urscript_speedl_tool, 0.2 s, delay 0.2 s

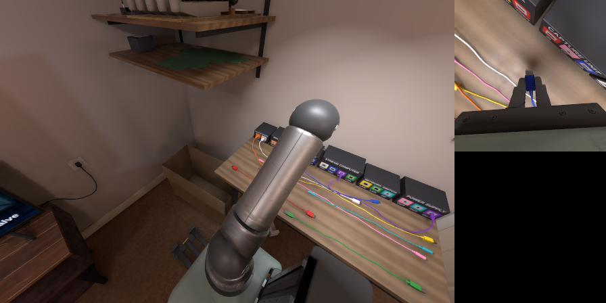R 387 615 567, -1 98 18, 100 0 9, 15. Base. Camera 684, 0 70 71, 100 0 0

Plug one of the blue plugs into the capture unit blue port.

speedl(in_tool([-0.009, 0.115, 0.015, -0.22, 0.02, 1.23]), a=5)
rq_move(255)
set_base([0.000, 0.000, 0.00])
